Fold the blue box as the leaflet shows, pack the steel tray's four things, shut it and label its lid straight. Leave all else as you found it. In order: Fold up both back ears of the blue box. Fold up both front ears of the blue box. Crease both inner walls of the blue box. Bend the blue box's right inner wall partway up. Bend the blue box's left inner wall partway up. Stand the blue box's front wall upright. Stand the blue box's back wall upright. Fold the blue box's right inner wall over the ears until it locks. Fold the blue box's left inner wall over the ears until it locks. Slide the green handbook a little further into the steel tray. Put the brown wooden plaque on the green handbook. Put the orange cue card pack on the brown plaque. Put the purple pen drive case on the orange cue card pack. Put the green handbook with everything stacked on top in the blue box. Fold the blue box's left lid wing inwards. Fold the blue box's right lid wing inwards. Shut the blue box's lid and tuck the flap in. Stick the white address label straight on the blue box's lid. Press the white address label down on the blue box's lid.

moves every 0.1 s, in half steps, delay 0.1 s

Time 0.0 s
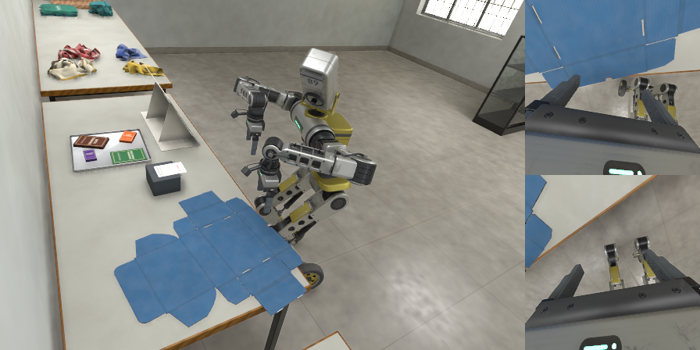C535 R510683561500600500479500598110e494644629 L525686478500600500479500598110e596636469

hold
R500496500 L500496500
R500488500e500488500 L500488500e500488500
R500476500e500474500 L500476500e500476500
R500466500e500464500 L500466500e500464500
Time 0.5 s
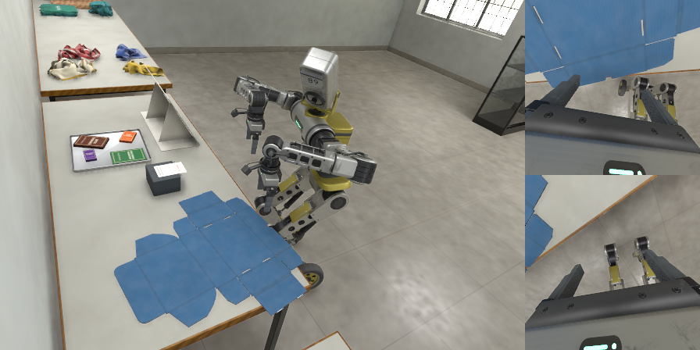C535 R510680561500600500479500598110e494641629 L524684478500600500479500598110e596634469

R500456500e500458500 L500456500e500458500
R500446500e502452499 L500446500e500452503
R500452500e502456499 L500452500e500456503
R500462500e500464500 L500462500e500462500
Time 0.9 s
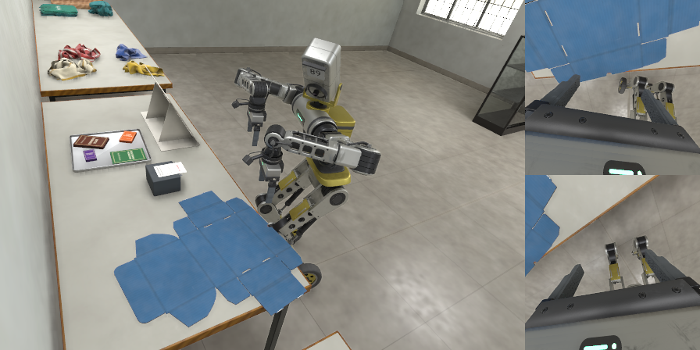C535 R510671561500600500479500598110e495634629 L524674478500600500479500598110e596626469

R500464500e500464500 L500464500e500462500
R500464500e500464500 L500464500e500464500
R500466500e500464500 L500464500e500466500
R500466500e500466500 L500466500e500466500
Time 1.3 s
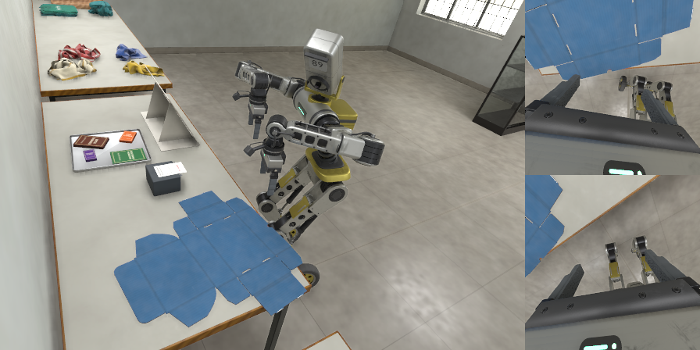C535 R510663561500600500479500598110e495625629 L524666478500600500479500598110e596618469

R500466500e500466500 L500466500e500464500
R500466500e500464500 L500466500e500464500
R500466500e500464500 L500466500e499466498
R500464500e500464500 L500466500e499464498
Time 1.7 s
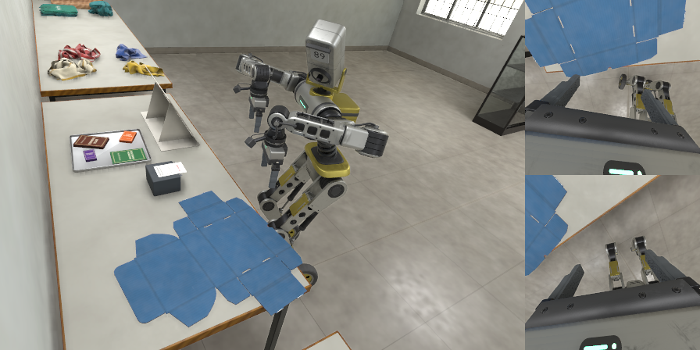C535 R510655561500600500479500598110e495618629 L524658478500600500479500598110e596610469

R500460500e500462500 L500462500e500460500
R500460500e500460500 L500460500e500460500
R500462500e500460500 L500460500e500462500
R500462500e500462500 L500462500e500462500
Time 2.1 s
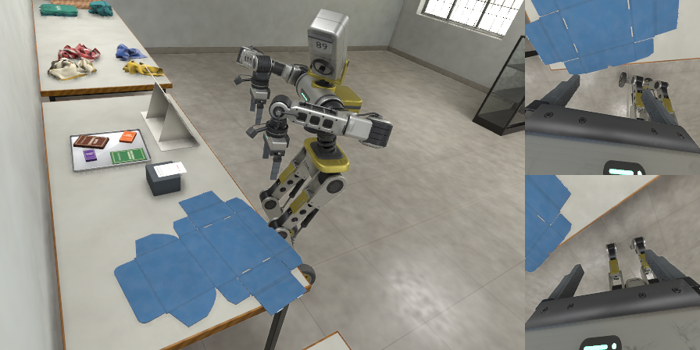C535 R510646561500600500479500598110e495607629 L524649478500600500479500598110e596600469

R500464500e500464500 L500464500e500462500
R500472500e498468501 L500472500e500466497
R500484500e498476501 L500482500e500476497
R500494500
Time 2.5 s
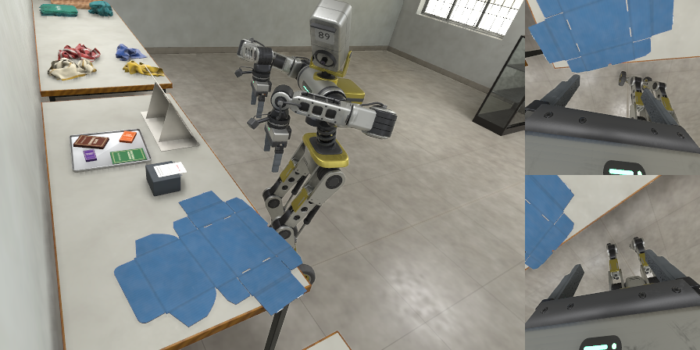C535 R510640561500600500479500598110e494601629 L524643478500600500479500598110e596594469

hold
hold
hold
hold
R498498501
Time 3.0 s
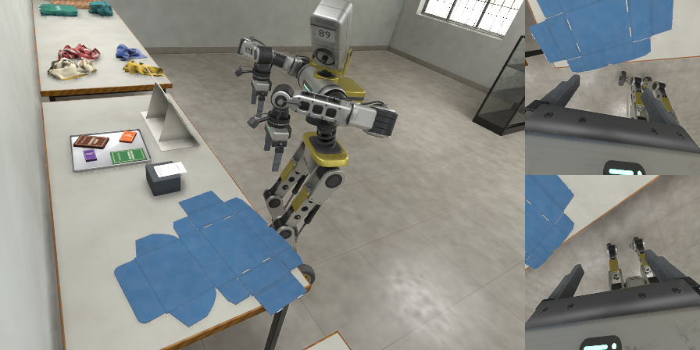C535 R510639561500600500479500598110e494600630 L524643478500600500479500598110e596592469

R491500505500500503500
R474502513498498507500
R453504524497496512500
R434506539496494518500
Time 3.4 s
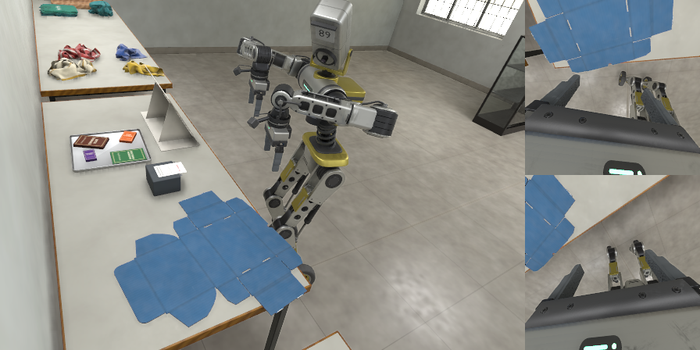C535 R506640563496600499478500598110e494600631 L524643478500600500479500598110e596592469

R418508554497492522500
R406508569501490527500
R399508582504490530500
R401506594505488532500e507498596
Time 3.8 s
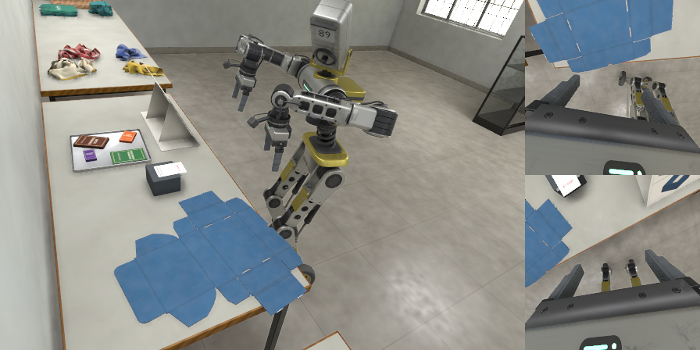C535 R487641576478598497472496596110e492601645 L524642478500600500479500598110e596592469

R407504604508488532500
R417502608512488531500
R429502607515488529500
R442502601517488525500
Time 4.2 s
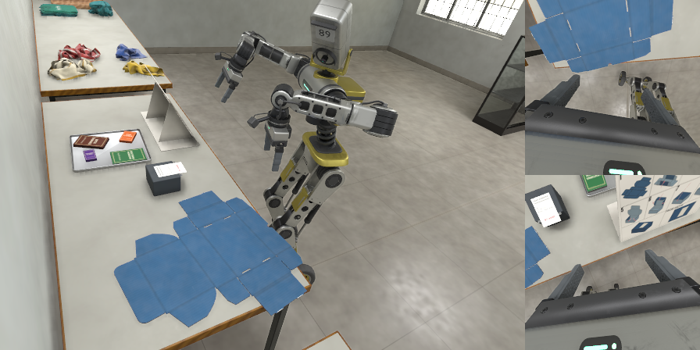C535 R468643598456590500465483592110e495602667 L524642478500600500479500598110e596592469

R456502593517490522500
R468500579516492518500
R477500561513494513500
R488500543509496508500
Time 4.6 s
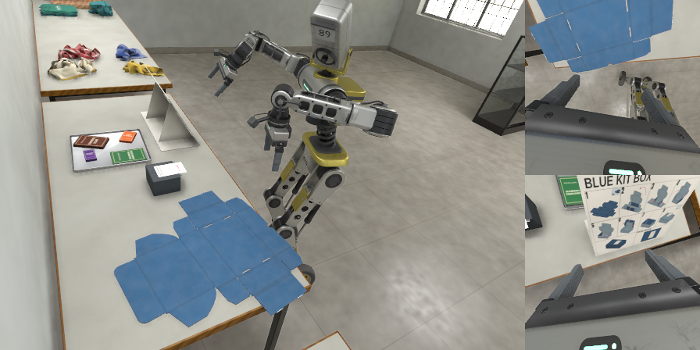C535 R458643617443582507462466586110e501604683 L524642478500600500479500598110e596592469

R495500522505498506500
R498500507
hold
hold
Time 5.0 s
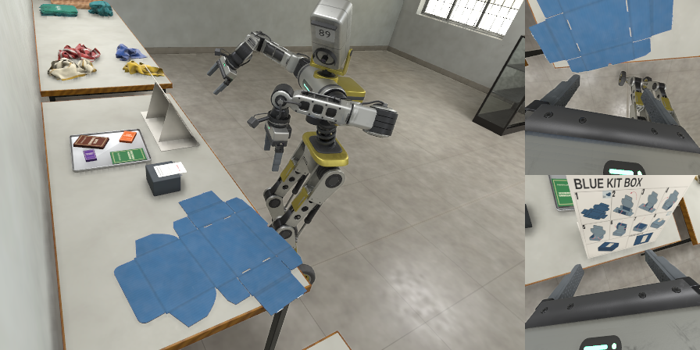C535 R457643622439579508462462585110e504605688 L524642478500600500479500598110e596592469

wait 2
L500502500501500502500
L500506500504500502500
L500510500507502502500
L500514500510502503500
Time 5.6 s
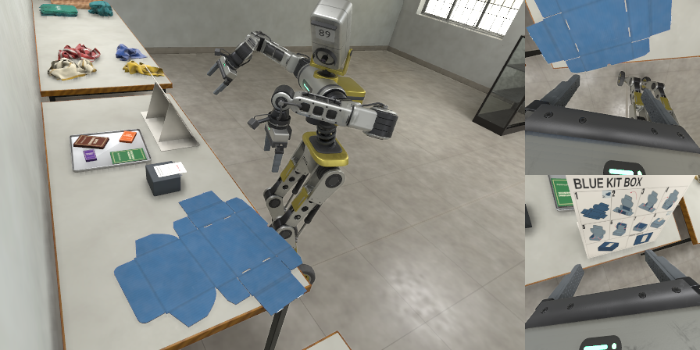C535 R457643622440579508463462585110e504605688 L524644478499600503480497598110e597595468

L498518501511502504500
L497522502512502506500e508526494
L495526504515504506500
L492530506516506508500
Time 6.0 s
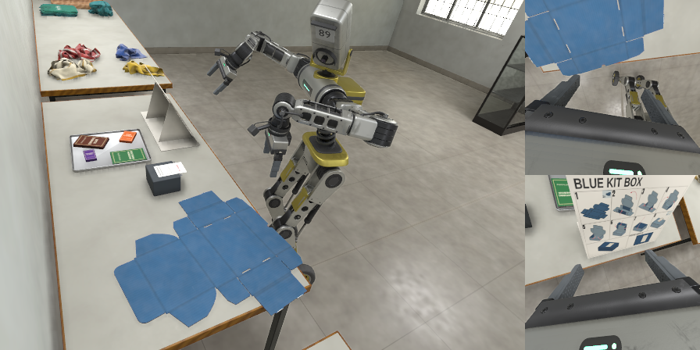C535 R457643622440579508462462585110e504605688 L524648478495599511481489598110e598599467

L489536509516506510500
L483540511516506513500e501558492
L473546514515508516500e502558493
L461554515512510521500e491564495
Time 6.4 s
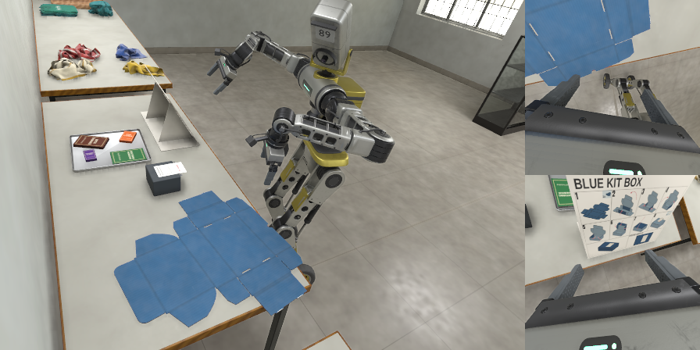C535 R457643622439579508463462585110e504605688 L521656480488597523488475596110e599611465

L445562518505512526500e488570497
L434562519496512531500e480566500
L421556522487514536500e474558503
L413548525480516539500e470550504
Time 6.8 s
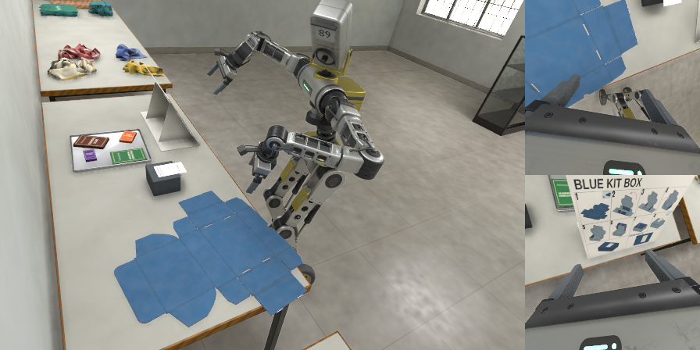C535 R457643622439579508463462585110e504605688 L508669484471592527502473596110e596625464

L407534527475518543500e468542505
L408518532470520546500e471534505
L416504533467520549500e474524505
L430490530464522548500e481508502
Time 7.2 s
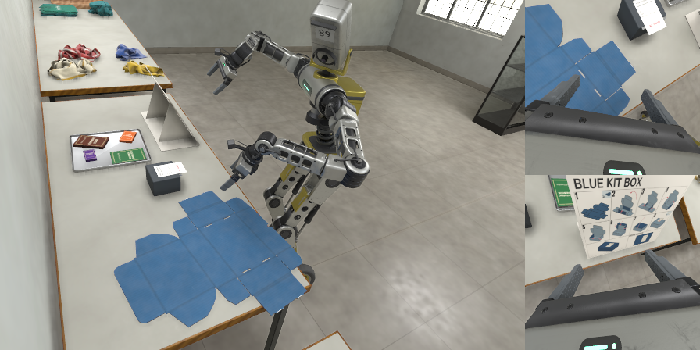C535 R457643622440579508463462585110e504605688 L488676491445582515522496597110e589636465

L444478526462522545500e489496499
L461470518459520542500e498486497
L477464513458522541500e509478495
L488458514457526539500e518474494
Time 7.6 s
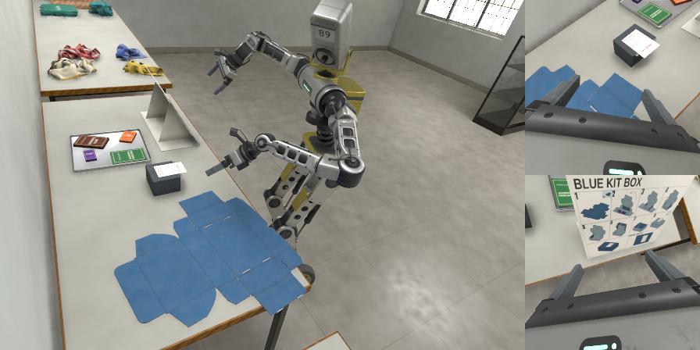C535 R457643622439579508463462585110e504605688 L477671496423563505533534588110e586636465

L495450519455530540500e521470494
L498442532451538541500e519470495
L502436552445548543500e518474496
L505432575436558548500e513484497
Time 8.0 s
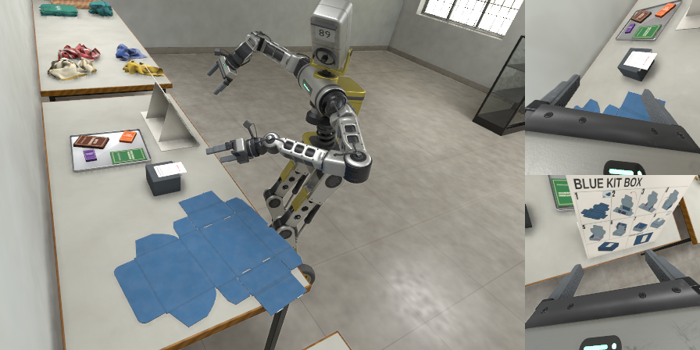C535 R457643622439579508463462585110e504605688 L476659502408539509536572559110e590630464

L510432597428568554500e502490499
L520436619422576559500e492498499
L537444634415582567500e482500499
L553462639410584573500e473506501
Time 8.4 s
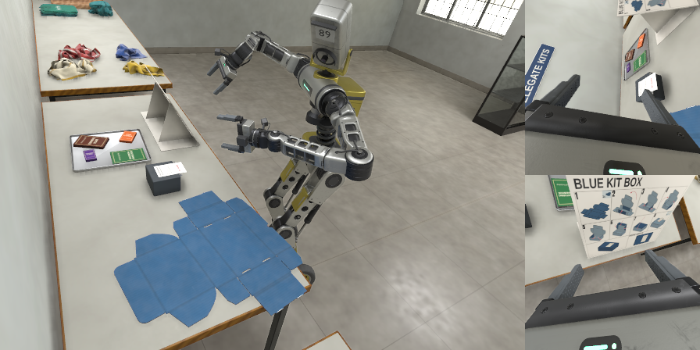C535 R457643622440579508463462585110e504605688 L480645525411514544513599493110e590628464

L566484629411584578500e464506503
L575504614414584578500
R500500500 L579522593418582580500
L580544569421580578500e461504505
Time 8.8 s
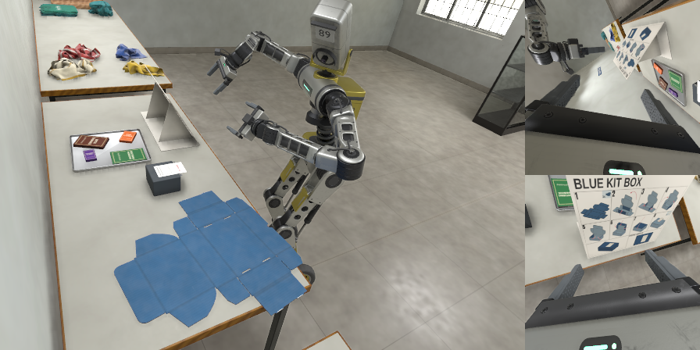C535 R457643622440579508463462585110e504605688 L495643552446516583440562449110e584628464

L576558545426580574500e458494505
L569566522431580570500e460488504
L558570500434578565500e464492506
L548570480436576558500e467492506
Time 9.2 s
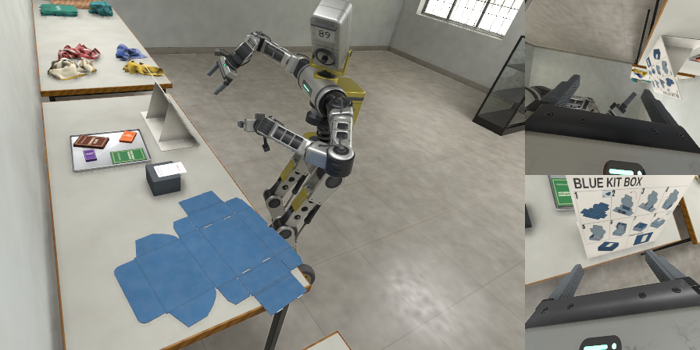C535 R457643622440579508463462585110e504606688 L511656560483546587401493484110e575627465

L536568464440572553500e469488506
L523560451442568546500e471484505
L513552442446564538500e472480504
L505542435448560531500
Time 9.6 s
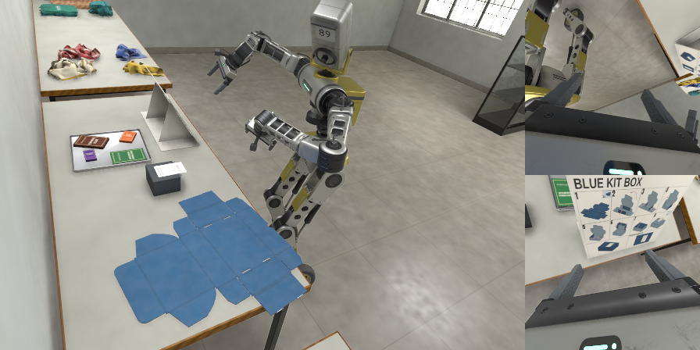C535 R457643622440579508463462585110e504605688 L517670551501578562419464546110e569625466

L499530434451556526500
L494522438456550522500
L490516439460544517500e481484508
L489508445463536511500e482478504
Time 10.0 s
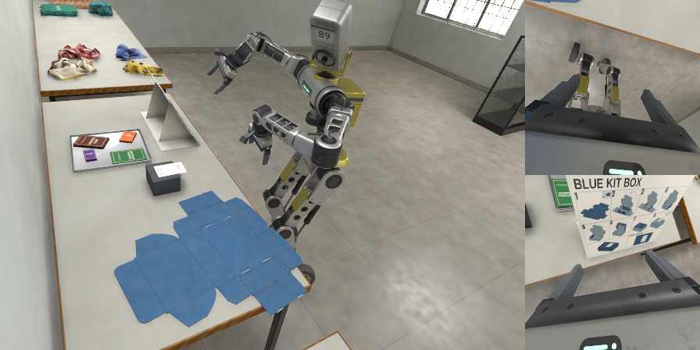C535 R457643622439579508463462585110e504606688 L517676537503595530452475584110e564622467

L490504452469530509500
L491500459473526508500
L491498466478520505500
L493498475482514504500
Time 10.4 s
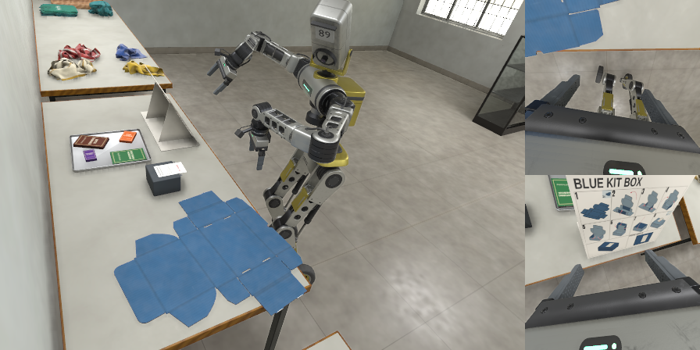C535 R457643622440579508463462585110e504605688 L515677527501600507473493596110e561619468

L495498484490510503500
L498498491496506501500
hold
hold
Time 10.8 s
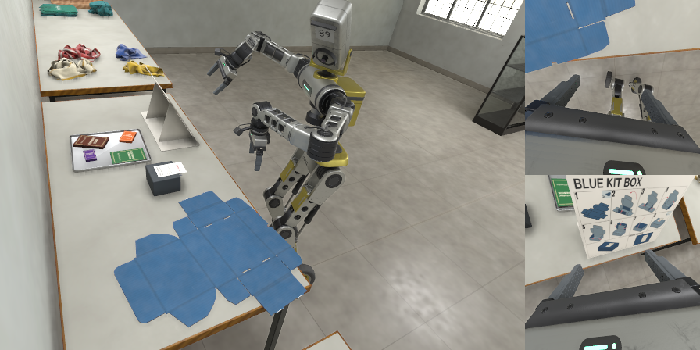C535 R457643622439579508463462585110e504605688 L514677524500600500480500598110e560618468

hold
B500500503
B500500508
B500500515
B500500523
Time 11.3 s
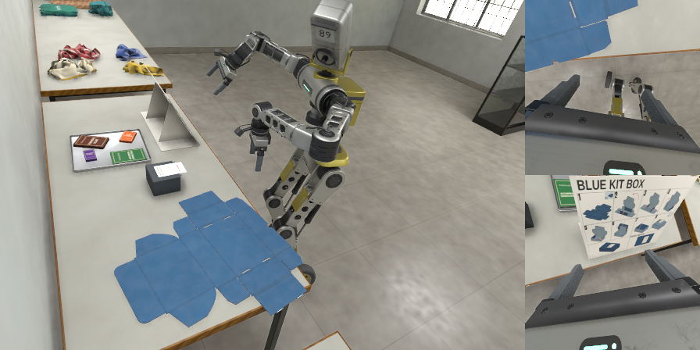C535 R457643620439579507461463584110e503605687 L515677523500600500478500598110e561618468

B500500530
B500500536
R499500498 L502500499 B500500542
B500500548
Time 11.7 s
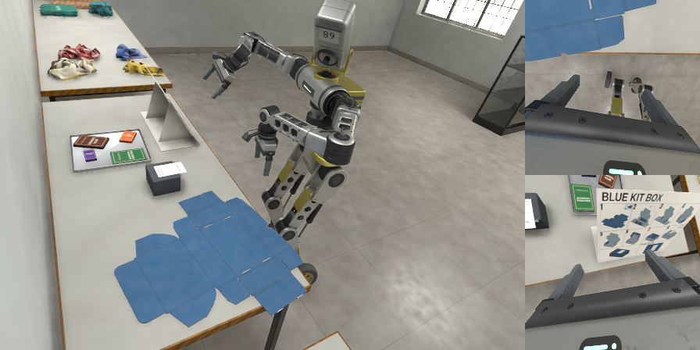C535 R455643607439579501453462580110e495605679 L522677516500600500469500595110e573618466

L502500499500498500500 B500500554
R502500499 B500500559
B500500564
B500500568
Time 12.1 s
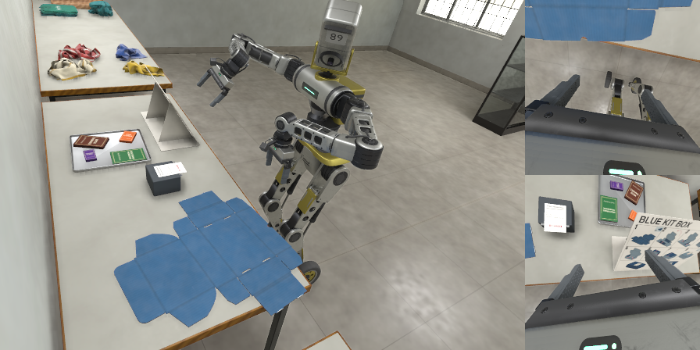C535 R455643584440579491440462571110e483605663 L537677506500600500452500588110e594618465

B500500572
B500500575
R500500500500498500500 B500500578
B500500581
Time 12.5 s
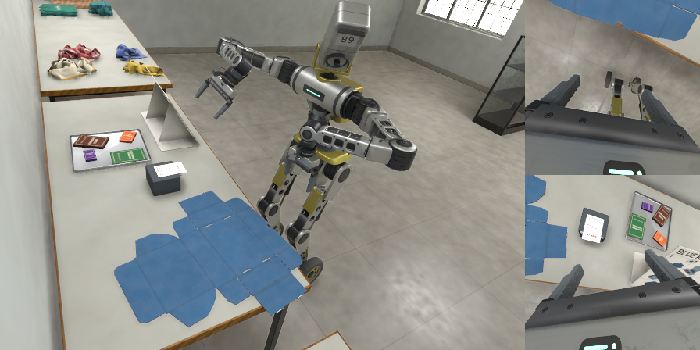C535 R461643554443579478426462556110e470605638 L558677497500600500434500575110e622618470

R502500499 B500500582
B500500583
B500500583
B500500583
